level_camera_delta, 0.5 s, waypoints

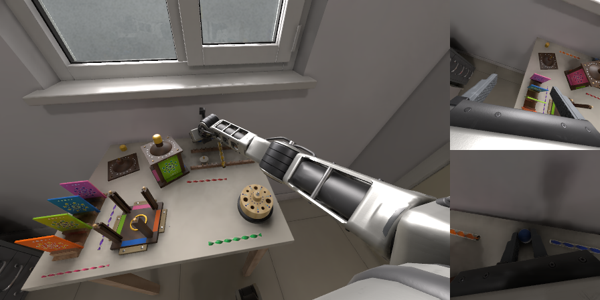R -125 454 574, -35 74 57, 85 0 53, 24. L -495 217 151, -17 77 62, 96 0 27, 110. Base. Camera 473, 0 68 73, 100 0 0

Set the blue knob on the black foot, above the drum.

R510470480499499500476 L500500500
